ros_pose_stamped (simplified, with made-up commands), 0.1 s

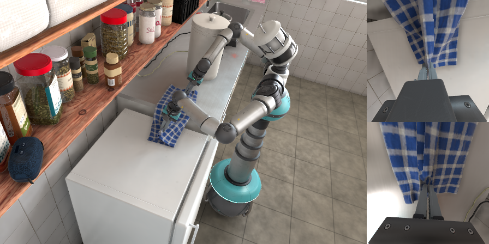R 459 -21 934, 33 -6 -94, 94 1 33, 4. L 459 338 932, 27 3 -96, -96 -1 -27, 4. Camera 116 1299 1926, 18 -72 -67, -93 -35 12
right_pose: {position: {x: 0.4595, y: -0.0208, z: 0.9344}, orientation: {x: 0.695, y: 0.698, z: 0.098, w: 0.141}}
right_gripper: {position: 0.0037}
left_pose: {position: {x: 0.4595, y: 0.3377, z: 0.9324}, orientation: {x: -0.706, y: 0.694, z: -0.087, w: 0.108}}
left_gripper: {position: 0.0043}

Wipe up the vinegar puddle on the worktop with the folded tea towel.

right_pose: {position: {x: 0.4625, y: -0.0217, z: 0.9284}, orientation: {x: 0.695, y: 0.699, z: 0.098, w: 0.141}}
right_gripper: {position: 0.0017}
left_pose: {position: {x: 0.4625, y: 0.3378, z: 0.9274}, orientation: {x: -0.706, y: 0.695, z: -0.087, w: 0.108}}
left_gripper: {position: 0.0065}
